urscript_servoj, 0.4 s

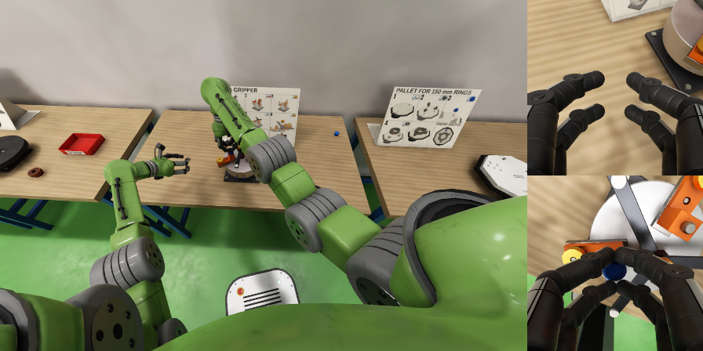R joints -21 52 32 16 44 -125 140, 655 24 181, 0 0 -100, 25 -97 0, 0, tips 18 -7 146, 18 7 146, -18 8 146, -18 -6 146. L joints 20 -16 96 9 67 -77 44, 642 230 141, 61 -46 -64, -60 -80 0, 19, tips 18 18 147, 18 -18 147, -18 -18 147, -18 18 146. Torso joints 761. Base. Camera 106 -13 746, 54 -12 -83, -21 -98 0
servoj([-0.3690, 0.9112, 0.5599, 0.2866, 0.7622, -2.1772, 2.4477]) # right
rq_move(255) # right
set_thumb([0.018, -0.007, 0.146]) # right
set_index([0.018, 0.007, 0.146]) # right
set_middle([-0.018, 0.008, 0.146]) # right
set_ring([-0.018, -0.006, 0.146]) # right
servoj([0.3500, -0.2785, 1.6803, 0.1613, 1.1706, -1.3389, 0.7603]) # left
rq_move(216) # left
set_thumb([0.018, 0.018, 0.147]) # left
set_index([0.018, -0.018, 0.147]) # left
set_middle([-0.018, -0.018, 0.147]) # left
set_ring([-0.018, 0.018, 0.146]) # left
set_torso([0.761])
set_base([0.000, 0.000, 0.0000])

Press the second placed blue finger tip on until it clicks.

servoj([-0.3681, 0.8852, 0.5471, 0.2971, 0.7482, -2.1465, 2.4289]) # right
set_thumb([0.019, 0.020, 0.129]) # right
set_index([0.018, -0.030, 0.119]) # right
set_middle([-0.018, -0.029, 0.120]) # right
set_ring([-0.018, 0.030, 0.119]) # right
servoj([0.3493, -0.2727, 1.6754, 0.1596, 1.1692, -1.3377, 0.7606]) # left
rq_move(215) # left
set_middle([-0.018, -0.018, 0.146]) # left
set_base([0.000, 0.000, -0.0001])
